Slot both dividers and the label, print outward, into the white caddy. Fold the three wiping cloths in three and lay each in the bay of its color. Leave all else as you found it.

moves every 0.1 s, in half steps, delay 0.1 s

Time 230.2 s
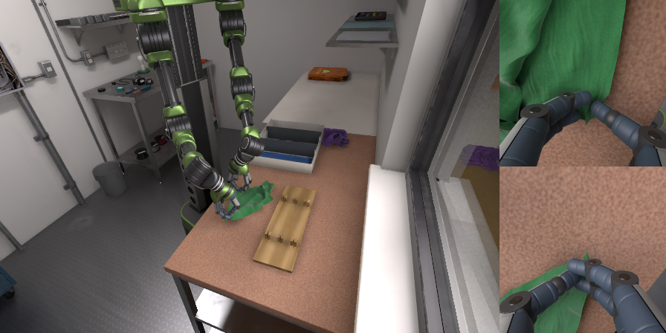C535 R466681429501600501401501488000t500490641i512493642m488497644e415622507 L478689479502600497403502523000t500515643i512502644m488494643e484599555

Lt500476487i500520488m500514493
hold
hold
Li500521488
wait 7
R500492504 L500492506
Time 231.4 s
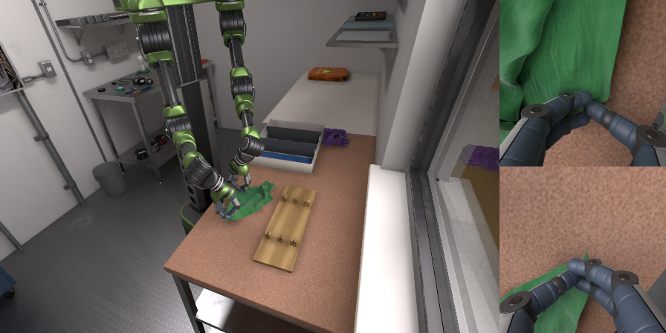C535 R466680429501600501401501488000t500490641i512493642m488497644e415622507 L479689479502600497403503523000t500513642i512501644m488502641e484599556

R502484504 L500484506498498500500
R504472506500502496500 L503468508496496500500
R509460509497504492500 L505452510494492502500m500511494
R513444511497504490500 L507434516492490505500
R517432515497504488500 L509420519492488505500
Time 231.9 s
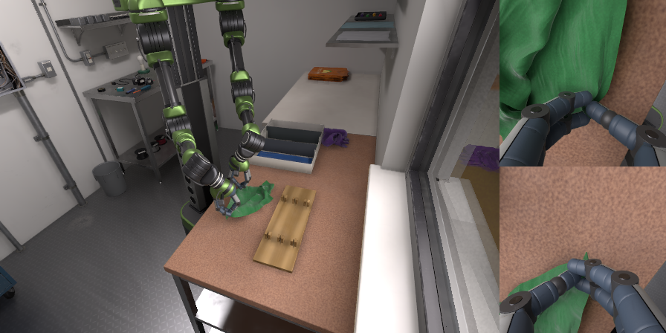C535 R467677430502600500401502489000t500490641i512493642m488497644e415622508 L479685479502600496402503521000t500512641i512501644m488502641e484605561

R525420518499506486500 L512404523490486505500
R532412524499508482500 L516394527490484505500
R542404527497508480500 L520384533488480505500
R548400533497508478500 L523378539486478505500
R557396538497510478500 L527374544484478505500
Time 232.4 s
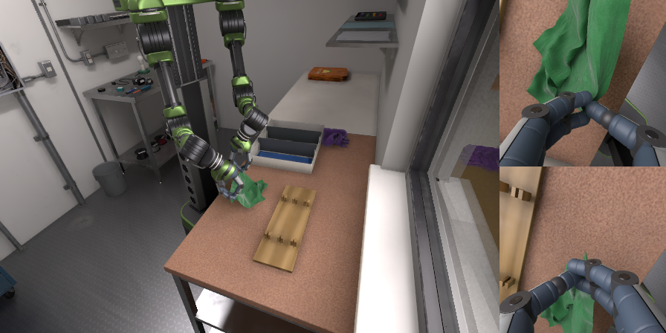C535 R474658434515599497401515494000t500490641i512493642m488497644e414624511 L482662484499599487400500508000t500512641i512501644m488502641e484615574

R561396544496510476500 L529376548484478505500
R567398548494510476500 L531380550482476505500
R571402552494510476500 L533386550480476505500
R576406553494512476500 L533394552478476503500
R578408557494512476500 L536402554478476503500
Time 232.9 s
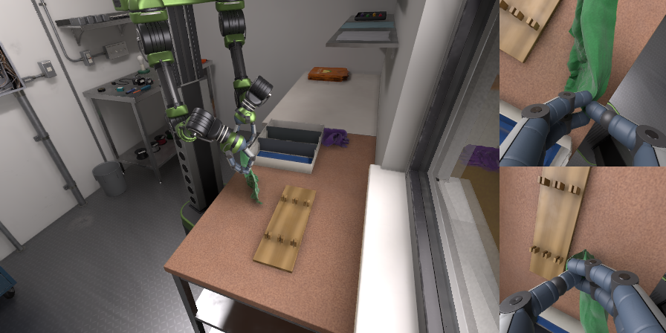C535 R488636443531595492405531501000t500490641i512493642m488497644e416625516 L489636494499596474401496491000t500512641i512501645m488502641e486621584

R582412561494512476500t500522488 L538410556478476503500
R586416565492510476500 L540418556480474503500m500512494
R589424568492510476500 L540424556482474501500i500522487
R591430570492512476500m500479487 L542430557484474501500
R593438574492512474500 L542436557484476499500t500477488
